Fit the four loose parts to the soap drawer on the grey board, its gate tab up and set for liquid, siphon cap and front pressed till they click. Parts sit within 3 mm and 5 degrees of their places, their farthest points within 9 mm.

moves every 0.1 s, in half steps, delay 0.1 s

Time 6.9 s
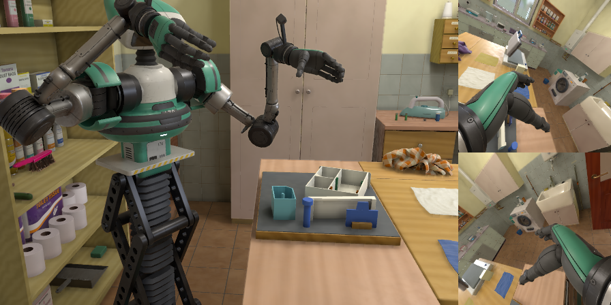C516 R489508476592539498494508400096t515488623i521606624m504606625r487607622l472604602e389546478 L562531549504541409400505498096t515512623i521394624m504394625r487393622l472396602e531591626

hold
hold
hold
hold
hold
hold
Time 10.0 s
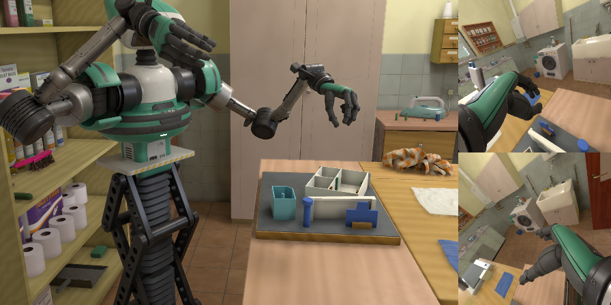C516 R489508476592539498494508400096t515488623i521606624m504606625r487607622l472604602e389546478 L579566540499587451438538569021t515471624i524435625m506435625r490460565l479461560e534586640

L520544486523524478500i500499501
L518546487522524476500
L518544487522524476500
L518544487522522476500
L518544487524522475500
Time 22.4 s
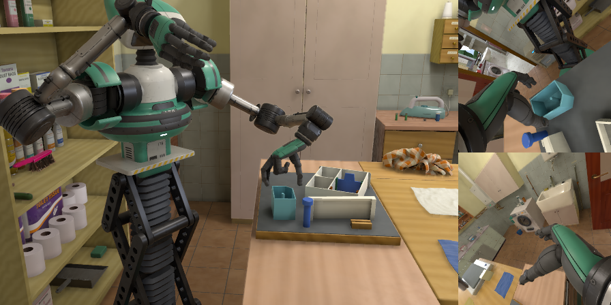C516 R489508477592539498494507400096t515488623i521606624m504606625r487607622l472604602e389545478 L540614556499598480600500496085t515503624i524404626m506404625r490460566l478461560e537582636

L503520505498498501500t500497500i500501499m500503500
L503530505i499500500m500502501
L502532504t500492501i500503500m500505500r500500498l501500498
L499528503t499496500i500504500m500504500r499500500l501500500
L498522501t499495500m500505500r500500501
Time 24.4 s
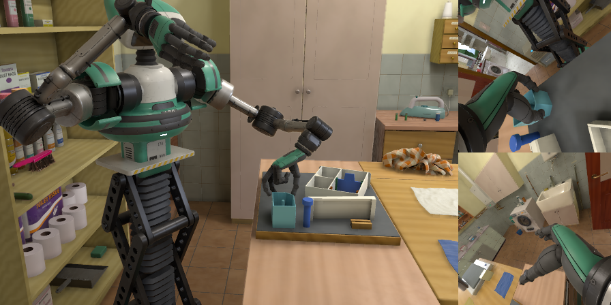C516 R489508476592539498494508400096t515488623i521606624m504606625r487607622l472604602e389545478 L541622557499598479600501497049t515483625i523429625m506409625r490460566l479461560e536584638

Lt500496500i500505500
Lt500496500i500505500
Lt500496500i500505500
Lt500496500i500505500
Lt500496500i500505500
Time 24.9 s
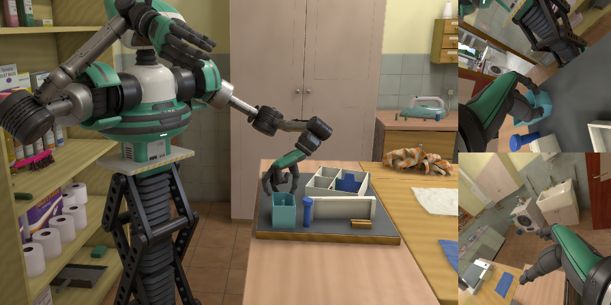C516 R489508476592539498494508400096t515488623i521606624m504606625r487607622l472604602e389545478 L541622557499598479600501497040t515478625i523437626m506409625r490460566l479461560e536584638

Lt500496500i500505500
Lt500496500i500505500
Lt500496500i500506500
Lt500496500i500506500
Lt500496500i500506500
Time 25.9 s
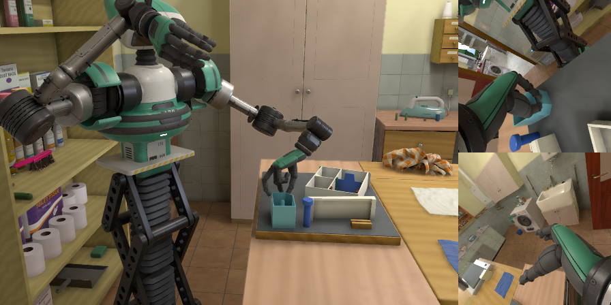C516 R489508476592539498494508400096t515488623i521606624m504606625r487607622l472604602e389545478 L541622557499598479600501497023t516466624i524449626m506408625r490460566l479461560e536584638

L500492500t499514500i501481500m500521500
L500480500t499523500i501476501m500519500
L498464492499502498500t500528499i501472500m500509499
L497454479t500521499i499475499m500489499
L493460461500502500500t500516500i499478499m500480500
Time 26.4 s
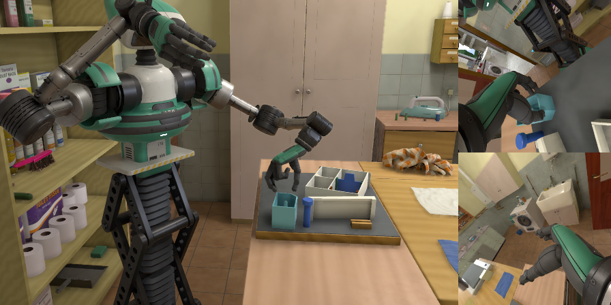C516 R489508477592539498494507400096t515488623i521606624m504606625r487607622l472604602e389545478 L540616555499598479600500496057t515493624i525420626m506422625r490460566l479461560e537583636

L491478444501504502500t500510500i499483499m500482500
L492494442m500489500
L494500454500504500500
L497500475
L498500492
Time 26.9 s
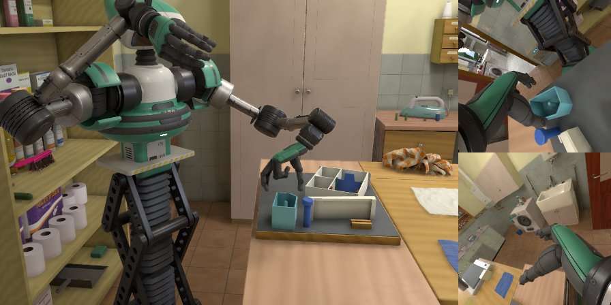C516 R489508476592539498494508400096t515488623i521606624m504606625r487607622l472604602e389545478 L539613543498598479600501493084t515503624i524403625m506404625r490460566l479461560e536582624

L500500500
hold
Li500501500
L501502497500506500500e505490496
L506508495499516498500t500498500m500501500e509480487
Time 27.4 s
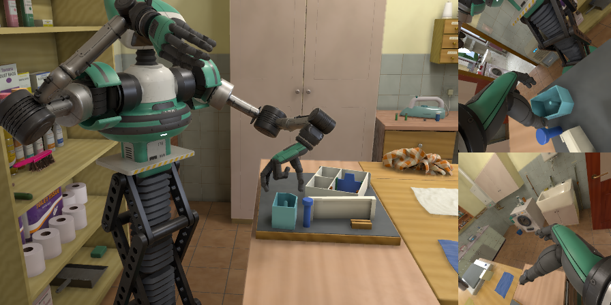C516 R489508476592539498494508400096t515488623i521606624m504606625r487607622l472604602e389545478 L539614543498598479600501492084t515503624i524404625m506404625r490460566l479461560e537581623

L508518494499522498500t500497500e507480479
L506532495502522499500t500492501i500503500m500503500r500500499l500500499
L505536496502516499500t500496500r499500500l501500500
L504534498t500494500i500505500m500505500r500500501l501500500
L501524502t500496500i500505500m500505500r500500501l500500501
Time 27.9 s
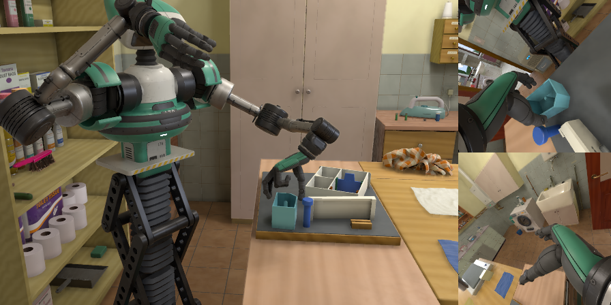C516 R489508476592539498494508400096t515488623i521606624m504606625r487607622l472604602e389546478 L540621542495598480597500477074t515496624i523407625m506407625r490460566l479461559e537579619

Lt500495500i500505500m500505500
Lt500495500i500505500m500505500
Li500505500m500505500
Lt500496500i500505500m500505500
Lt500499500i500501500m500501500
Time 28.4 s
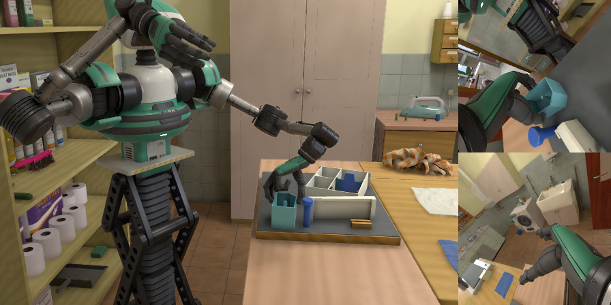C516 R489508476592539498494508400096t515488623i521606624m504606625r487607622l472604602e389546478 L540622542496598480597500477063t515492624i524414625m506414625r490460567l478461560e537580619

Lt500494500i500502500m500501500r500500499l500500499
Lt500489499i500503500m500503499r500500497l501500497
Lt500487499i500505500m500505499
Lr500500497
Lt501488499i499508500m500507499r500500497l501500497
L500488500
L499470498r500500497e507486501
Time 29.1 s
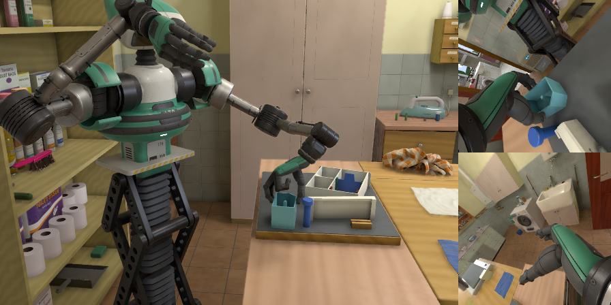C516 R489508476592539498494508400096t515488623i521606624m504606625r487607622l472604602e389546478 L540622542496598480597500478061t515490624i523414625m506414625r490460562l479461555e537580619

L500442500i500507500r500500497l500500498e517466503
L500416500e523448507
L501402502500498500500r500499497l500500498e523444507
L503402505500494500500e522442509
L509420514499484503500e518454524
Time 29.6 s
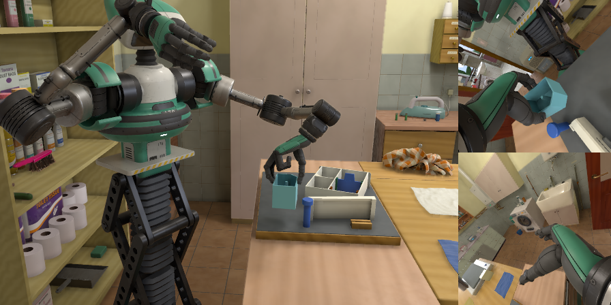C516 R489508476592539498494508400096t515488623i521606624m504606625r487607622l472604602e389546478 L540602542496598480598499479061t515490624i524414625m506414625r490460558l479461553e542568620

L515446522498472501500r500499498l500499499e515472544
L519474531500462500500
L522490532500460500500
L522496532501460502500r499498499l500499499
L520500533499460503500
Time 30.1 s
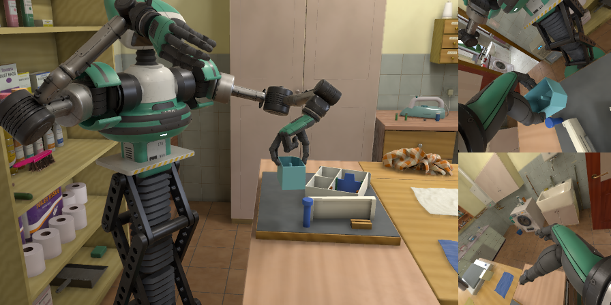C516 R489508476592539498494507400096t515488623i521606624m504606625r487607622l472604602e389546478 L545594549502598479600500510061t515490624i524414625m506414625r490458556l478460552e544565634

L520498533498460501500
L522500532500460500500
L521500530500460500500
L521500530500460500500
L522498532500460500500
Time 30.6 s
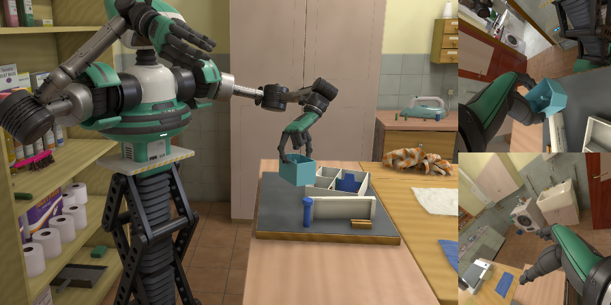C516 R489508476592539498494508400096t515488623i521606624m504606625r487607622l472604602e389546478 L551594557509598481590500544061t515490624i524414625m506414625r490457556l478459551e542564649

L522498532500460500500
L521500530500460500500
L521500530500460500500
L521498530500460500500
L521498530500460500500
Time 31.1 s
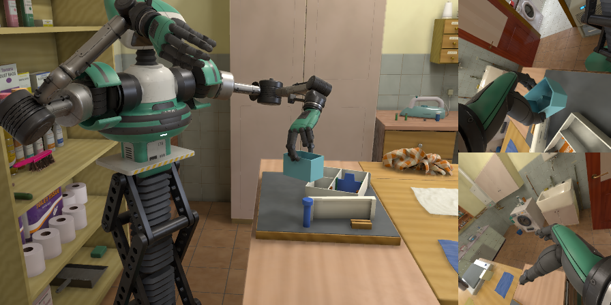C516 R489508476592539498494508400096t515488623i521606624m504606625r487607622l472604602e389546478 L557594565515598486568500573061t515490624i524414625m506414625r490457556l478459551e538561663

L521498530499460498500
L522500532500460500500
L522500532500460500500
L521500530500460500500
L521498530499462498500
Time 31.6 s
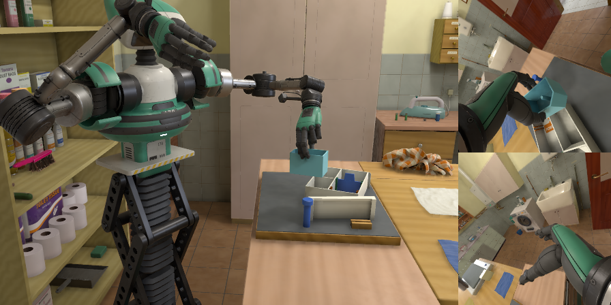C516 R489508476592539498494508400096t515488623i521606624m504606625r487607622l472604602e389546478 L563594573519598493538500593061t515490624i524414625m506414625r490457556l478459551e533555675

L521498530500462500500
L521500530500460500500
L523500529500460500500
L523498529500460500500
L521498530500460500500
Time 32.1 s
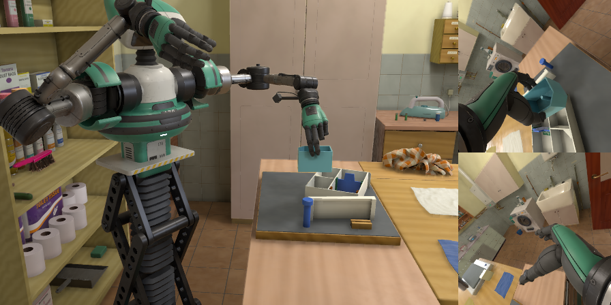C516 R489508476592539498494508400096t515488623i521606624m504606625r487607622l472604602e389546478 L568594581521598500504500600061t515490624i524414625m506414625r490457556l478459551e528549682

L522500532499460498500
L521500530499460498500
L523498529500460500500
L523498529500460500500
L524498531500460500500
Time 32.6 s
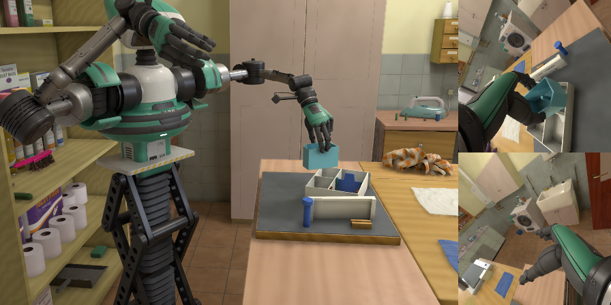C516 R489508476592539498494508400096t515488623i521606624m504606625r487607622l472604602e389546478 L574594589520598507468500595061t515490624i524414625m506414625r490457556l478459551e524544686

L522500532500460500500
L521500530500460500500
L523498529500460500500
L523498529500460500500t502488500i499507500m500506500l500499500
L523498529500460500500
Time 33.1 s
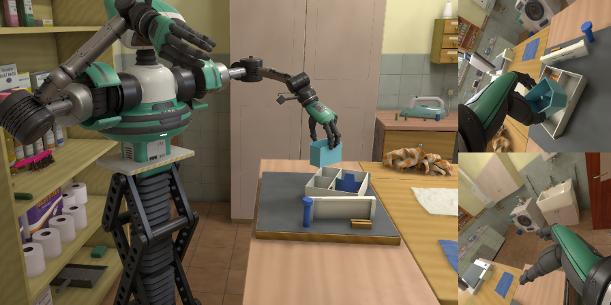C516 R489508476592539498494507400096t515488623i521606624m504606625r487607622l472604602e389546478 L580594597516598513437500578061t515490624i524414625m506414625r490457556l478459551e522542688

L523500529500460500500
L523502529500460500500
L524512531500460500500
L524524531502460499500
L518534523502468499500
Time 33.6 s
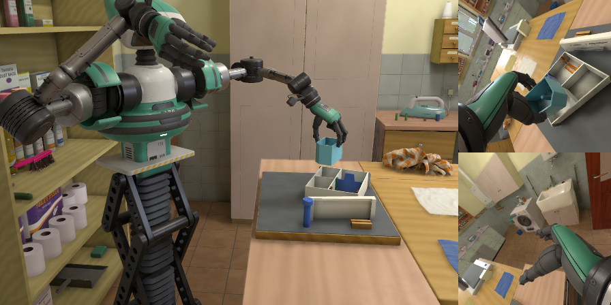C516 R489508476592539498494508400096t515488623i521606624m504606625r487607622l472604602e389546478 L586597605510598518414500550061t516491625i524414625m506415625r490457556l478458551e524543687

L511540513500482500500t500487499
L504530505500492500500
L501514502
hold
hold
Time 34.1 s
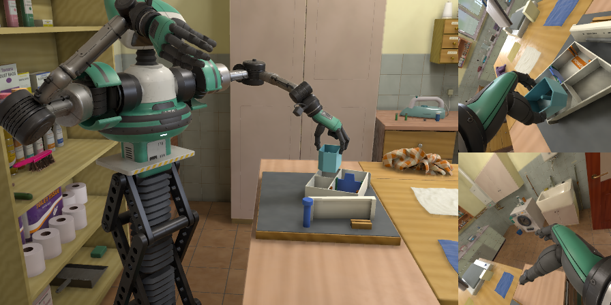C516 R489508476592539498494508400096t515488623i521606624m504606625r487607622l472604602e389546478 L587603607509598519409500542061t516490625i524414625m506414625r490457556l478458551e525545686

hold
L500500500
L499508498500502500500
L496516497503504501500
L496518497t499487499
L499516498
L499514498
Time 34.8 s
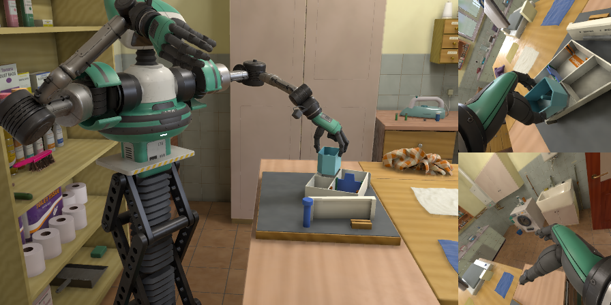C516 R489508476592539498494508400096t515488623i521606624m504606625r487607622l472604602e389546478 L586606607508598520410499544061t516490625i524414625m506414626r490457556l478458551e525546685

L500512500
L500508500
hold
hold
hold
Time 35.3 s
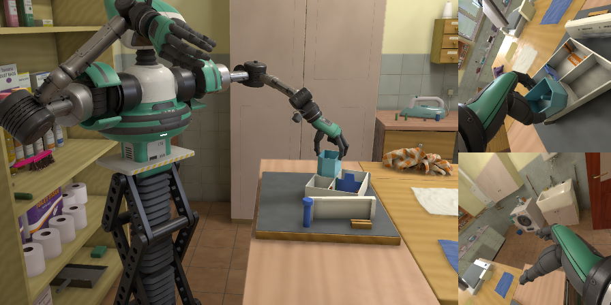C516 R489508476592539498494508400096t515488623i521606624m504606625r487607622l472604602e389546478 L587608607508598520410499544061t515490625i524414625m506414626r490457556l478458551e525546685

L498514501
L498532501
L499548498498498501500
L499552498
L500546500
L500534500
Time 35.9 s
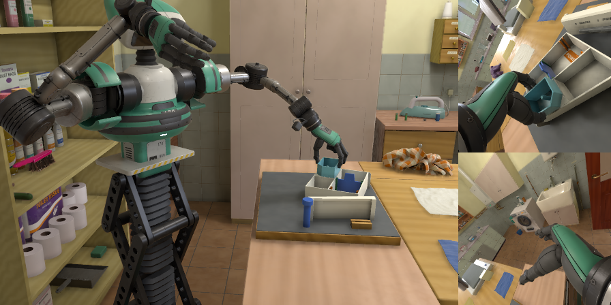C516 R489508476592539498494508400096t515488623i521606624m504606625r487607622l472604602e389546478 L586617606508598519410499543061t515490625i524414625m506414626r490457556l478458551e526549684

L500516500
hold
hold
hold
Lt501491499i500505500m500504499
L500498500t500497500i500502500m500502500
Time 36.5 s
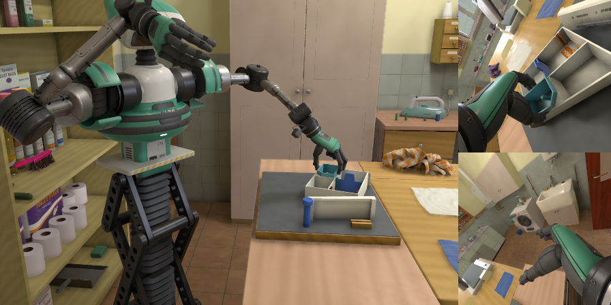C516 R489508476592539498494508400096t515488623i521606624m504606625r487607622l472604602e389546478 L586621606508598519410499543061t515490625i523414625m506414626r490457556l478458551e527550683

Lt500501500i500499500m500499500
Lt500501500i500498500
Lt500501500i500498500m500498500
Lt500502500i500497500m500497500
Lt500506500i500495500m500494500r500501501l500501501
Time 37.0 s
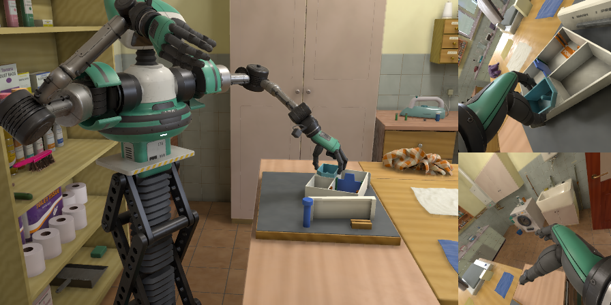C516 R489508476592539498494508400096t515488623i521606624m504606625r487607622l472604602e389546478 L586621606508598519410499543065t515493624i524412625m506412626r490457556l478458551e527550683

Lt500508500i500494500m500494500r500501502l500500503
Lt500506500r500502506l500501504
Lr500501504l501502506
L500496500r500501507
L500484500l501501502
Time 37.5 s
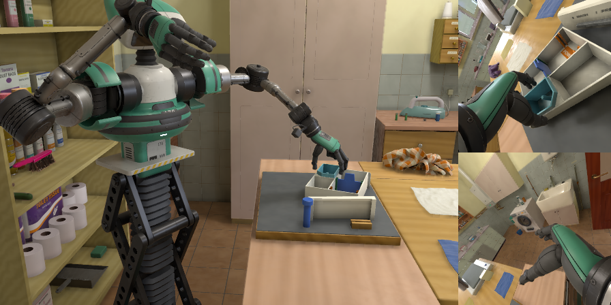C516 R489508476592539498494508400096t515488623i521606624m504606625r487607622l472604602e389546478 L586621606508598519410499543079t515500624i524406625m507406626r490459561l478460556e527550683

L500468500t500497500i500503500m500502500r500501504l501501503
L499446498t500492500i500508500m500508500
L495430489500504500500t500488500i500512500m500512500
L480442459502516499500t500489500i500512500m500512500
L466464425503528496500t500498500i500501500m500501500
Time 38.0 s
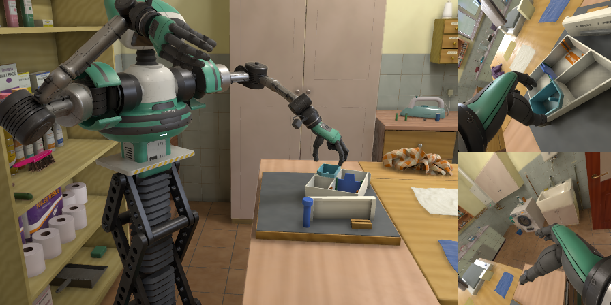C516 R489508476592539498494507400096t515488623i521606624m504606625r487607622l472604602e389545478 L586609605509598519411499545061t515492625i524416625m506415626r490460566l479461560e526548684

L455486402503536496500t500493500i500503500m500503499r500499498l500499498
L455496397503538496500t500498500i500502500m500502500r500499500l500499500e533542453
L452500396503540496500t500498500i500503500m500503500e532544447
L453498398503540496500t500495499i500505499m500505499r500500499l501500499e530542443
L451500399503540496500t500499500i500501500m500501500r500501501l501500500
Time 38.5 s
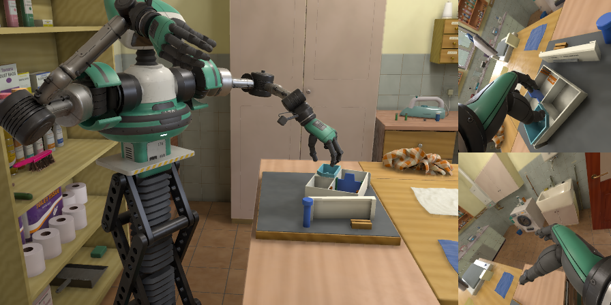C516 R489508476592539498494508400096t515488623i521606624m504606625r487607622l472604602e389546478 L575606580518597518430500571051t515486625i524420625m506420625r490459566l478460559e534559672

L454500400502540495500
L453502398502540495500t500502500r500500501
L455500397501538497500i500499500
L453500398501538497500
L454500400503538496500
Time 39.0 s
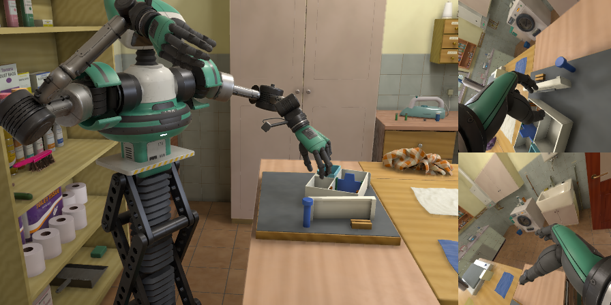C516 R489508476592539498494507400096t515488623i521606624m504606625r487607622l472604602e389546478 L564606554526596512459500591049t515485624i524421625m506421625r490460566l479460559e540569653

L457500405502538495500
L461502414500534496500
L471514441501524497500
L484524468500514500500
L495520489
